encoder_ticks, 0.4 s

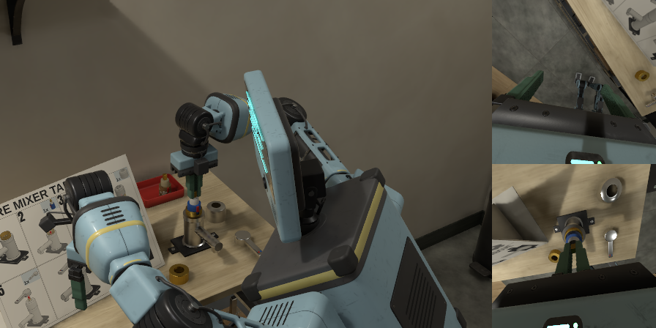R joints 148 42 -86 102 -69 105 -80, 491 -202 166, 0 0 -100, -60 -80 0, 9. L joints 1 136 60 92 128 -101 41, 484 286 257, 0 0 -100, 0 -100 0, 110. Torso joints 266. Base. Camera -88 1168 1157, 26 -81 -52, -94 -33 4
3734,2526,1068,3210,1261,3238,1139,9,2065,3596,2730,3093,3503,895,2516,110,266,0,0,2048

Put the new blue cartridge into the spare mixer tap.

3724,2530,1064,3219,1256,3231,1141,0,2064,3597,2730,3092,3503,895,2516,110,266,0,0,2048
